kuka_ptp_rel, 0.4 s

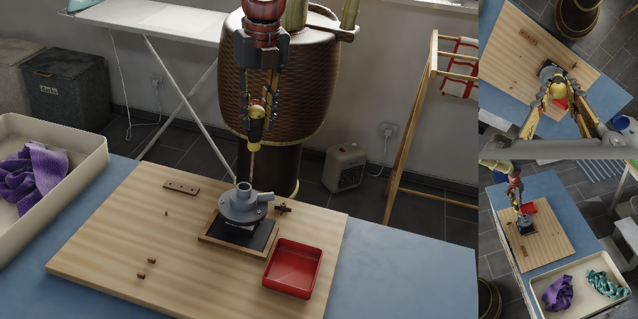R joints -17 11 35 88 0 48 -27, 564 166 294, -3 0 -100, -69 72 2, 31. Torso joints 414. Camera 1292 459 759, -74 -33 -59, -44 90 4

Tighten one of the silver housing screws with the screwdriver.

PTP_REL {A1 -0.99, A2 -0.55, A3 0.07, A4 0.83, A5 -1.90, A6 -0.64, A7 -49.34}
GRIP(0.0)
